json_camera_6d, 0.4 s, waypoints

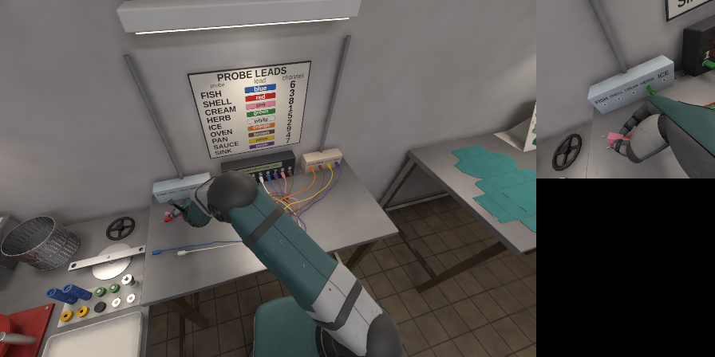R -393 145 867, -85 40 34, 14 -44 89, 2, tips 16 35 123, 16 58 124, 7 46 62. Base. Head 0 48. Camera 1661, 0 -67 -74
{"arm": {"position": [-0.393, 0.145, 0.867], "rotation": [-0.507, -0.801, -0.317, 0.145, -0.442, 0.885], "gripper": 0.002, "thumb": [0.016, 0.035, 0.123], "index": [0.016, 0.058, 0.124], "middle": [0.007, 0.046, 0.062]}, "base": [0.000, 0.000, 0.000], "head": [-0.009, 0.839]}

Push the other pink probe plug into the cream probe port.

{"arm": {"position": [-0.386, 0.135, 0.866], "rotation": [-0.341, -0.932, -0.120, 0.265, -0.218, 0.939], "gripper": 0.000, "thumb": [0.017, 0.045, 0.120], "index": [0.018, 0.047, 0.120], "middle": [0.007, 0.046, 0.062]}, "base": [0.000, 0.000, 0.000], "head": [-0.009, 0.837]}
